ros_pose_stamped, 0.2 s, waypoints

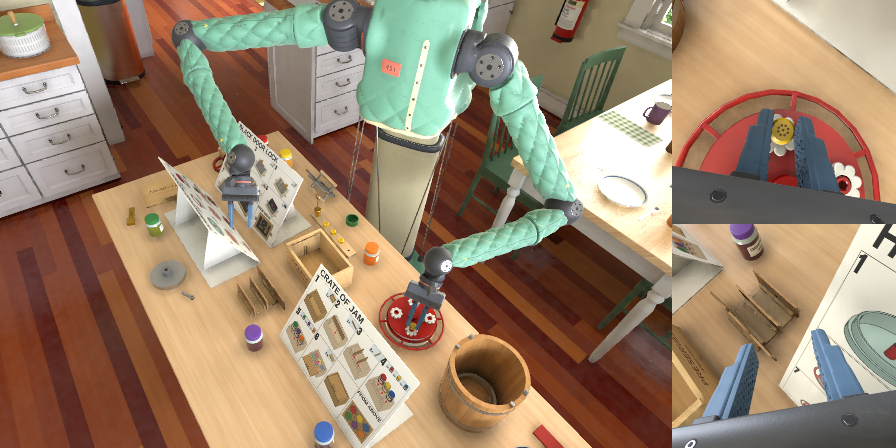R 653 -327 998, 61 29 -74, 42 -91 0, 46. L 671 283 862, 64 -3 -77, -7 -100 -1, 19. Base. Camera 1440 302 2053, -64 -25 -73, -41 91 5
right_pose: {position: {x: 0.6526, y: -0.3275, z: 0.9983}, orientation: {x: -0.911, y: -0.202, z: -0.352, w: 0.080}}
right_gripper: {position: 0.0456}
left_pose: {position: {x: 0.6711, y: 0.2829, z: 0.8617}, orientation: {x: 0.939, y: -0.033, z: 0.342, w: 0.006}}
left_gripper: {position: 0.0191}
base: {forward: 0.0000, left: 0.0000, turn_left: 0.000}

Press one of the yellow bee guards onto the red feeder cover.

right_pose: {position: {x: 0.6526, y: -0.3272, z: 0.9983}, orientation: {x: -0.911, y: -0.202, z: -0.352, w: 0.080}}
left_pose: {position: {x: 0.6713, y: 0.2831, z: 0.8564}, orientation: {x: 0.939, y: -0.033, z: 0.342, w: 0.006}}
left_gripper: {position: 0.0000}
base: {forward: 0.0001, left: 0.0001, turn_left: 0.000}
